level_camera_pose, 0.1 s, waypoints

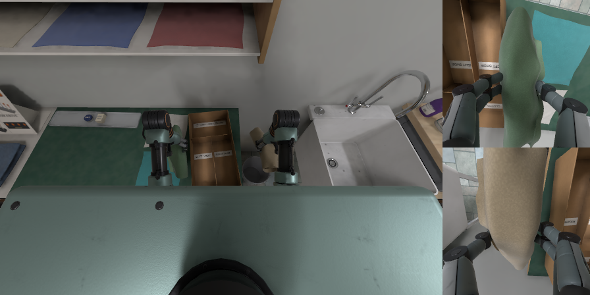R 221 662 294, -1 100 0, -99 -1 -12, 55, tips 0 -42 145, 12 30 147, -12 30 147. L -211 641 278, 0 100 0, -99 0 -13, 52, tips 0 40 145, 12 -29 147, -12 -30 147. Base. Head 0 66. Camera 854, 0 91 41, 100 0 0
R555665324499600500401499488055t500500500i500500500m500500500 L447660319500600500401500487052t500500500i500500500m500500500 B500500500 E500500

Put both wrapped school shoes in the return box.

R555665323499600500401499488041t500521496i500483495m500484496 L447660319500600500401500488038t500480496i500516496m500515496 B500494500 E500499
